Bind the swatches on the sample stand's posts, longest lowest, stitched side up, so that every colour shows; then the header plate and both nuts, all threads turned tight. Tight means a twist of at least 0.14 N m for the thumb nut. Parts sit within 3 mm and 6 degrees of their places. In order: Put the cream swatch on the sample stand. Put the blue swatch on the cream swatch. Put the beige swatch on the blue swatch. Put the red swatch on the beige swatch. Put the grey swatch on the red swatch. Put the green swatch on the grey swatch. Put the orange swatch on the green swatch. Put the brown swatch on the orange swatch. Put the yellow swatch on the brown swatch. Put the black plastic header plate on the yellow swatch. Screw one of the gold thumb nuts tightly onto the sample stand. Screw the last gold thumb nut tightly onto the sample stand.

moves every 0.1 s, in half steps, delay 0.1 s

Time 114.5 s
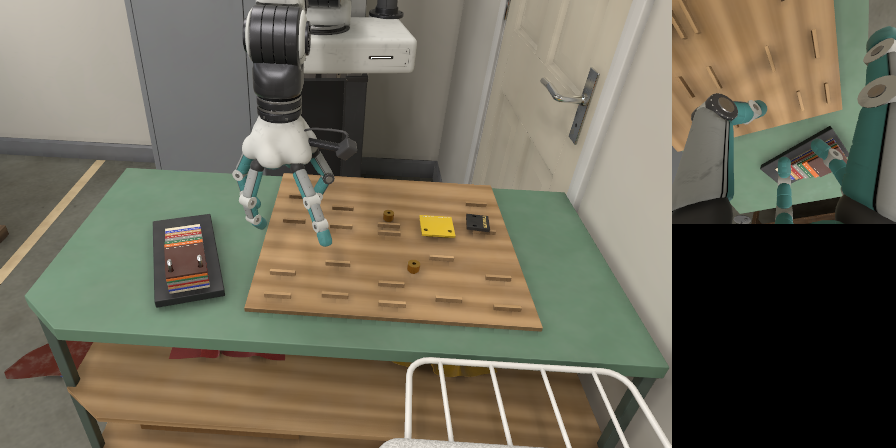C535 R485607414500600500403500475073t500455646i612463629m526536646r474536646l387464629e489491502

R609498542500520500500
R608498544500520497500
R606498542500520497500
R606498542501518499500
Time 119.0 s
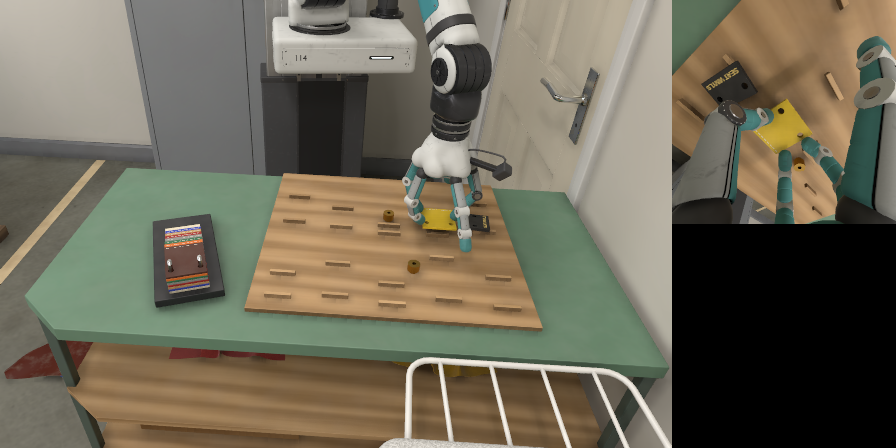C535 R546620436500600500400500507048t500467646i606465634m517527646r483527646l394466635e516490507

R419430470500506500500i494502504
R398456462500504500500i494502504
R389480459i494502504
R386494456500496500500i494502504
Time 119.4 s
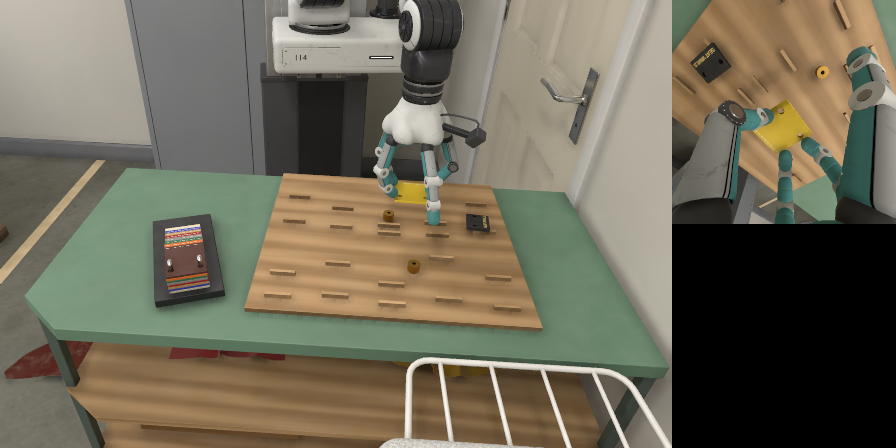C535 R529605430500600500401500511048t500467646i599468639m517527646r483527646l400468640e507484511

R385498458501490501500i494502503
R385498458501484501500i494502503
R385498458500482500500
R384498459499480501500
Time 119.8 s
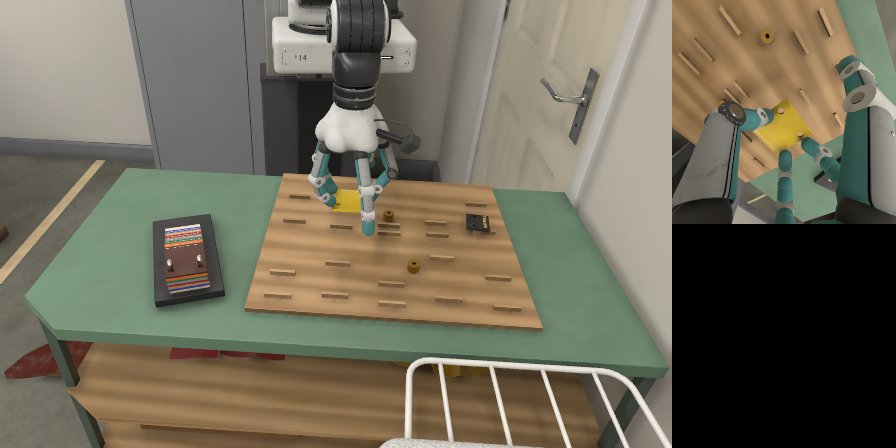C535 R504605420500600501400500504048t500467646i592470643m517527646r483527646l401468641e497487506

R385498458499478501500
R386498459500478500500
R385498458500478500500
R388502458499482501500
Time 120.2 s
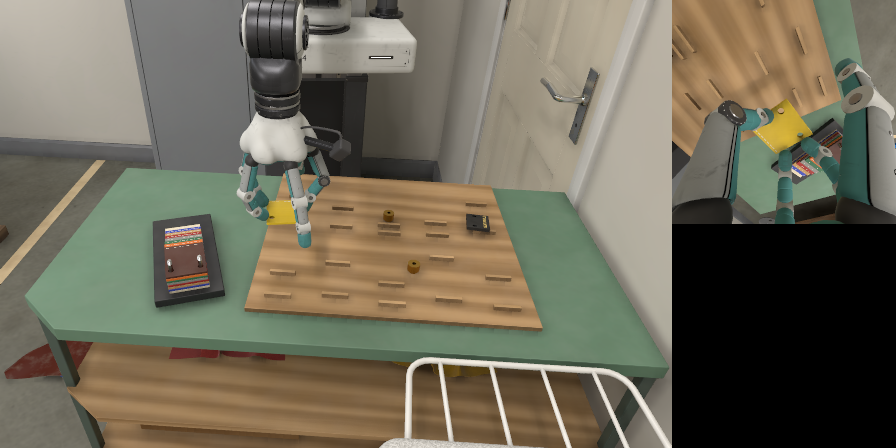C535 R478605411501600501401501487048t500467646i590471644m517527646r483527646l401468641e486493500

R389508459499486501500
R400514465499488501500
R417518471499490501500
R441516479499494501500
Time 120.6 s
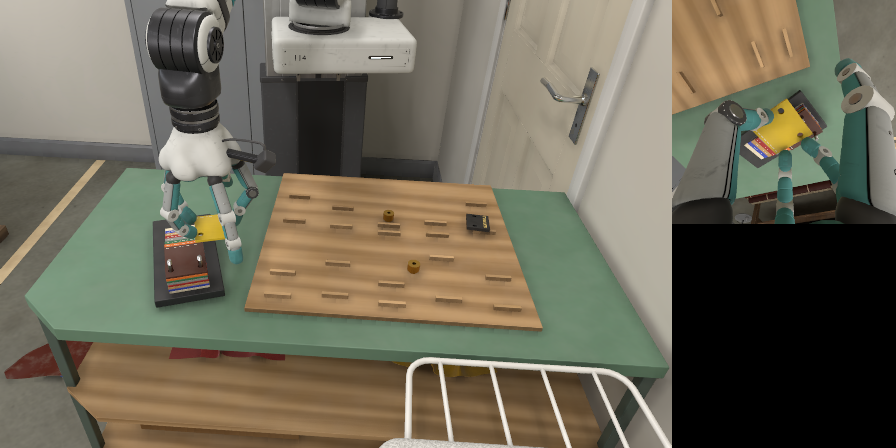C535 R454607402501600501403501475048t500467646i590471644m517527646r483527646l401468641e475504493

R464514488500496500500
R483508494
R494502500
R499498501499500501500
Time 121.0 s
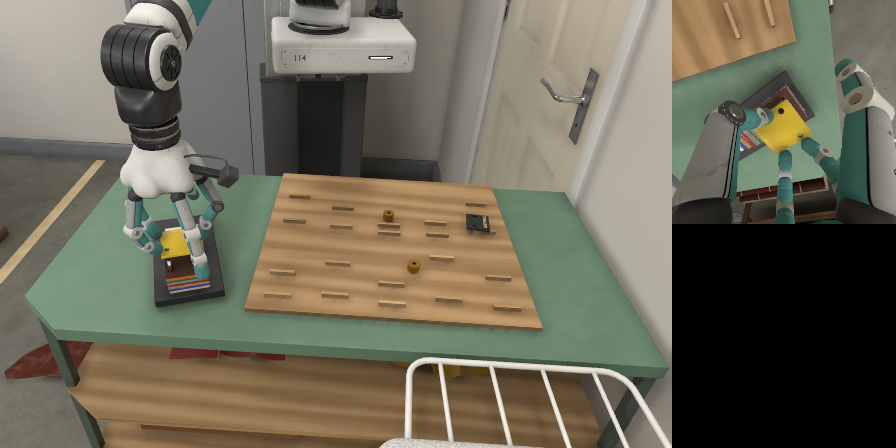C535 R445610398501600501404501472048t500467646i590471644m517527646r483527646l401468641e471512490

hold
hold
hold
R503498503
hold
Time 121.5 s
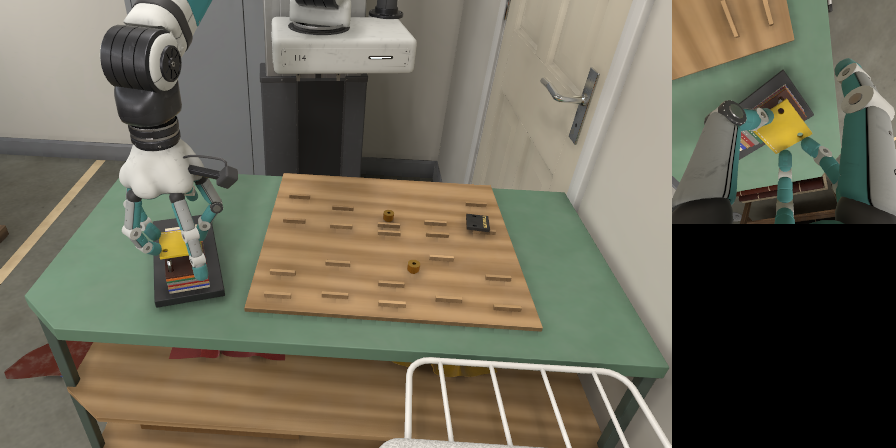C535 R444610398500600500404500472048t500467646i590471644m517527646r483527646l401468641e471512490

R503496503
hold
R501498501
hold
hold
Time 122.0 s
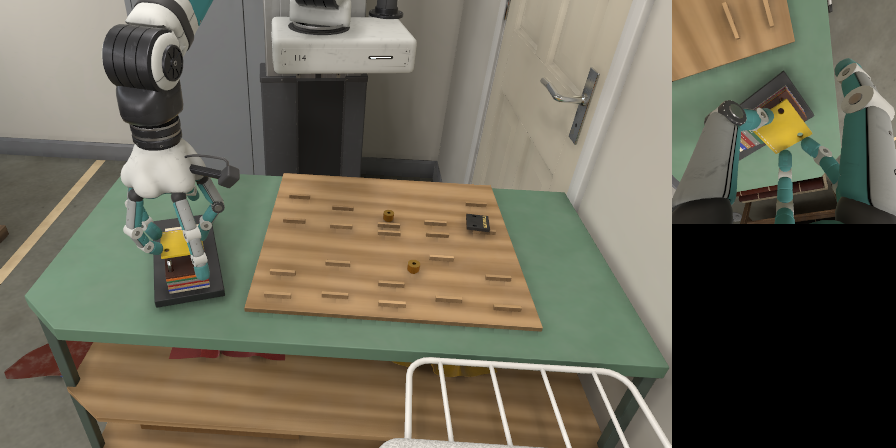C535 R445610398500600500404500472048t500467646i590471644m517527646r483527646l401468641e471511490

R500504503
R500512503
R501514501
R501510501
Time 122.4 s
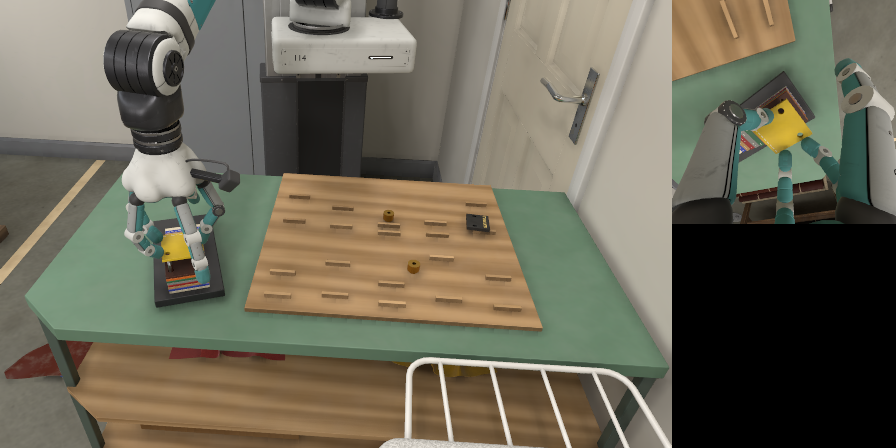C535 R445612398500600501404500472048t500467646i590471644m517527646r483527646l401468641e471512490

R500506503
R500506503
R500510503
R501512501
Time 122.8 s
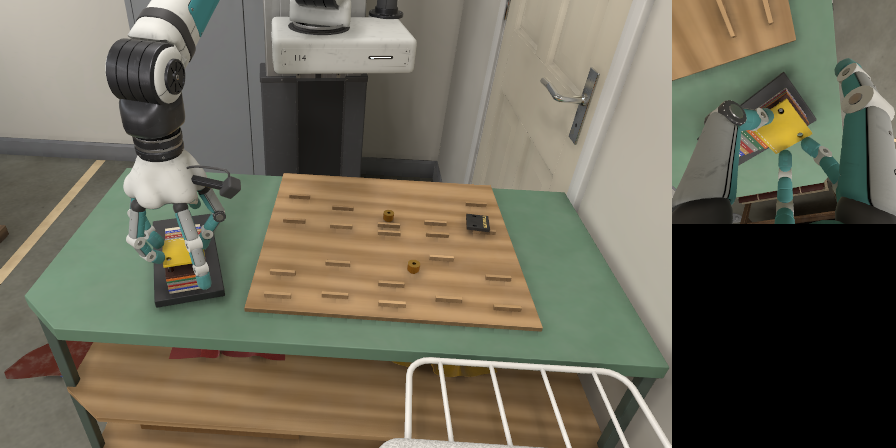C535 R445614398500600500404500472048t500467646i590471644m517527646r483527646l401468641e471513489

R501514501
R499514501
R500510503
hold
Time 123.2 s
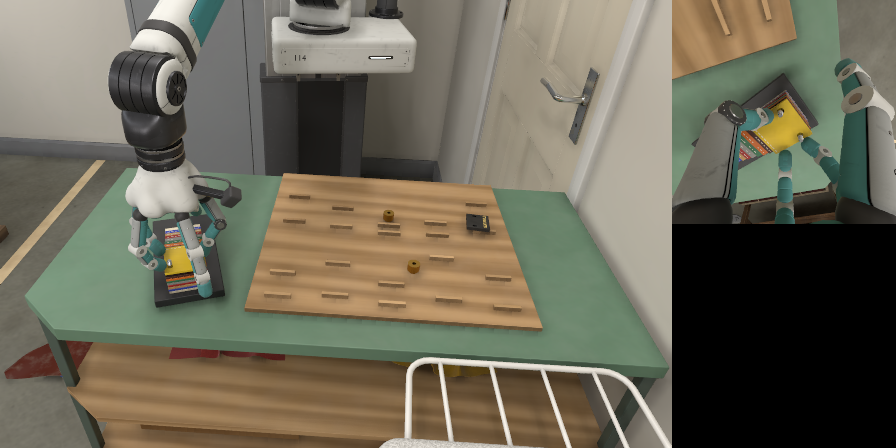C535 R445618398500600501404500472048t500467646i590471644m517527646r483527646l401468641e470515488

hold
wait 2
Rt500505498i505498497m500497499r500497499l496499497
Rt500495500i513496493m506504500r495504500
Rt500489500i518494489m509509500r491509500l490497492
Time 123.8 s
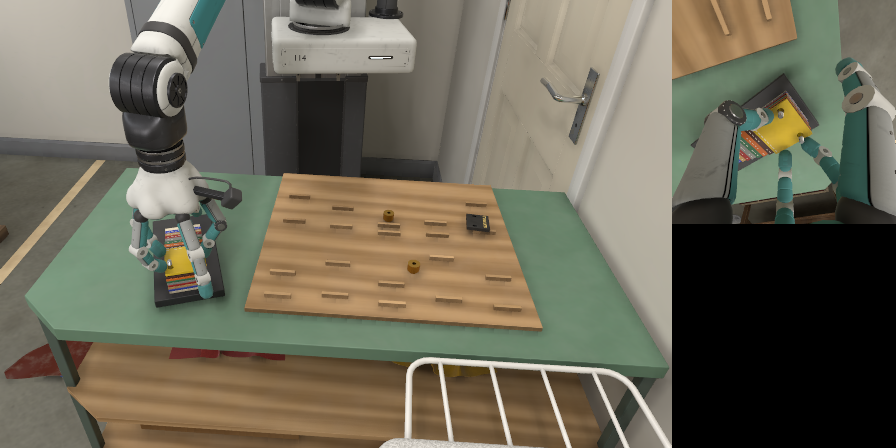C535 R445618398500600500404500472048t500467646i592470643m517527646r483527646l400468640e470515488

Rt500488501i514496491m509510501r491510501
Ri511497491l492497493
Rt500498500m502503500r498503500
hold
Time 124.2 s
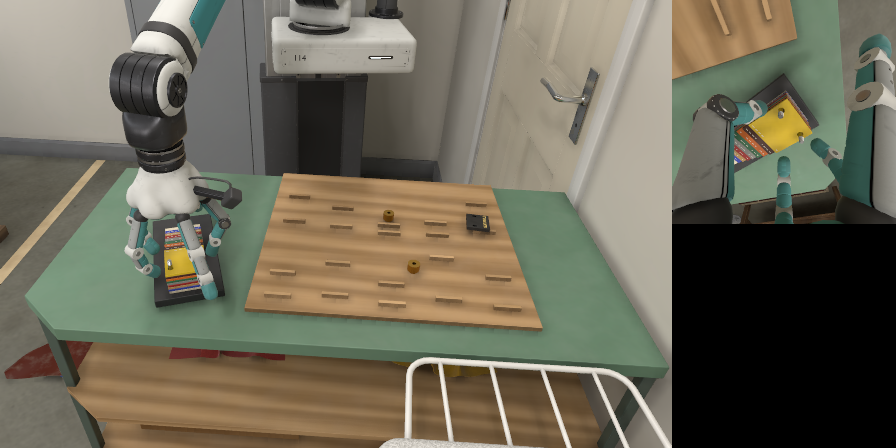C535 R445618398500600500404500472073t500455647i610464632m526536647r474536647l394466635e470515488

R499496501l496499496
R499480501
R507462504499498499500
R541450517499496499500
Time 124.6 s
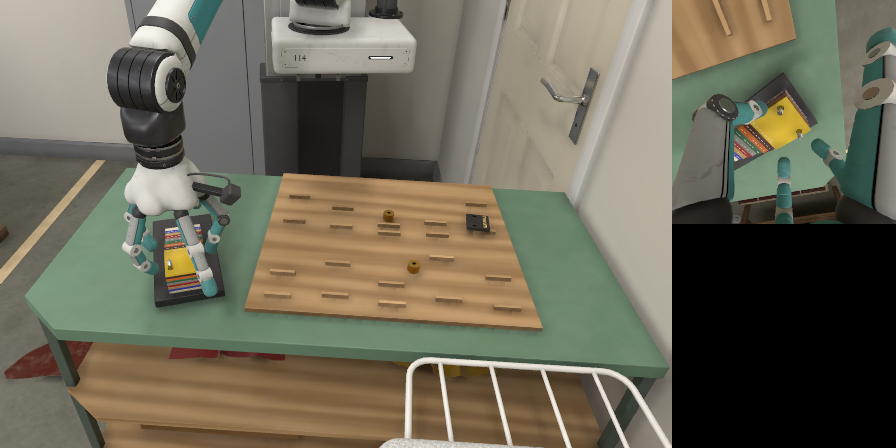C535 R445615398500600500404500471073t500455646i613464629m526536646r474536646l394466635e470514489

R576448530500494500500
R601464539
R611484544
R614494544500506500500
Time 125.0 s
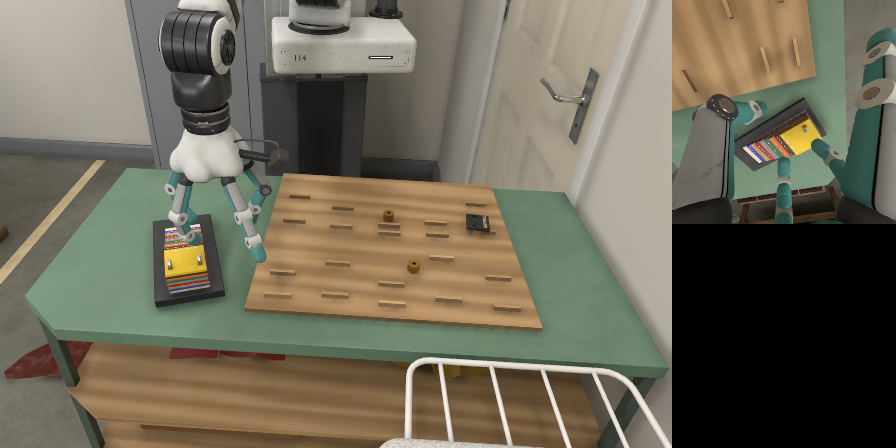C535 R463607404500600500405500468073t500455646i613464629m526536646r474536646l394466635e478502494

R614496544500512500500
R615498545500516500500
R615498545501520499500
R614498544501522499500
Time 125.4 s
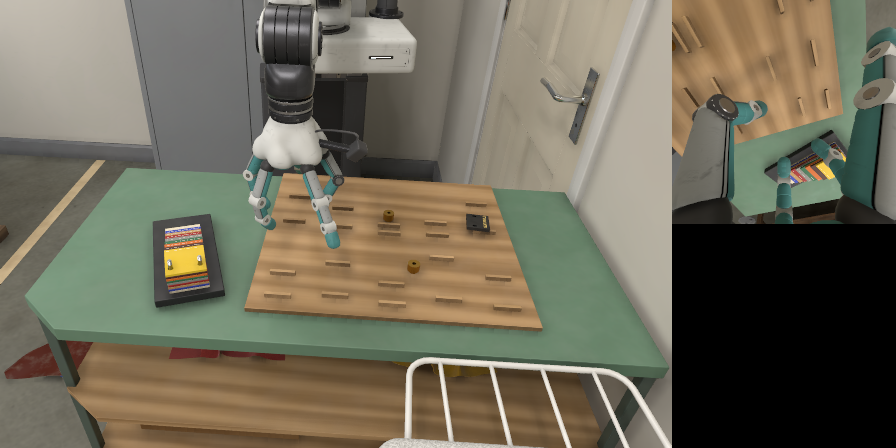C535 R489607414500600499402499478073t500455646i613464629m526536646r474536646l394466635e489492501

R612498542501522499500
R612498545501522499500
R612498545500522500500
R612498545499522499500
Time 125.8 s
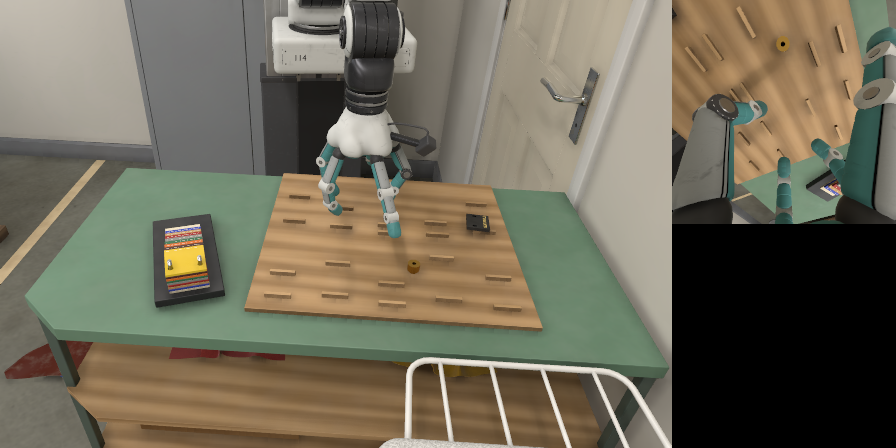C535 R515607423499600500400499495073t500455646i613464629m526536646r474536646l394466635e500487506

R614498544500520497500
R612498542501520499500
R611500544501518499500
R608508544500514500500
